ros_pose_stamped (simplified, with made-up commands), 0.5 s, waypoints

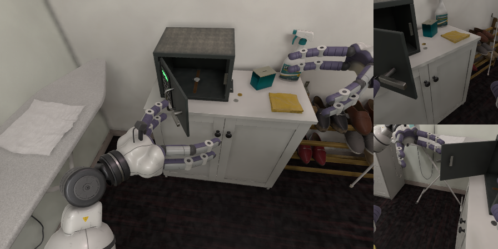R 606 -508 1079, 48 83 -28, 87 -49 3, 202, tips 29 -117 235, 29 116 235, -29 116 235, -29 -116 235. L 764 -98 989, 15 -96 -24, -99 -14 -5, 202, tips 29 117 235, 29 -117 235, -29 -117 235, -29 117 235. Camera 401 138 1484, 56 -38 -74, -59 -80 -4
right_pose: {position: {x: 0.6057, y: -0.5076, z: 1.0789}, orientation: {x: -0.685, y: -0.410, z: -0.526, w: 0.292}}
right_gripper: {position: 0.2017}
right_thumb: {thumb_x: 0.0295, thumb_y: -0.1166, thumb_z: 0.2347}
right_index: {index_x: 0.0295, index_y: 0.1164, index_z: 0.2347}
right_middle: {middle_x: -0.0295, middle_y: 0.1163, middle_z: 0.2347}
right_ring: {ring_x: -0.0295, ring_y: -0.1164, ring_z: 0.2347}
left_pose: {position: {x: 0.7640, y: -0.0984, z: 0.9886}, orientation: {x: 0.585, y: -0.528, z: 0.480, w: 0.386}}
left_gripper: {position: 0.2017}
left_thumb: {thumb_x: 0.0295, thumb_y: 0.1168, thumb_z: 0.2345}
left_index: {index_x: 0.0295, index_y: -0.1168, index_z: 0.2345}
left_middle: {middle_x: -0.0295, middle_y: -0.1168, middle_z: 0.2345}
left_ring: {ring_x: -0.0295, ring_y: 0.1168, ring_z: 0.2345}

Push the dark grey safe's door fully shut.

left_pose: {position: {x: 0.7534, y: -0.1347, z: 0.9878}, orientation: {x: 0.585, y: -0.527, z: 0.480, w: 0.386}}
left_index: {index_x: 0.0295, index_y: -0.1169, index_z: 0.2345}
left_middle: {middle_x: -0.0295, middle_y: -0.1169, middle_z: 0.2345}
left_ring: {ring_x: -0.0295, ring_y: 0.1169, ring_z: 0.2345}
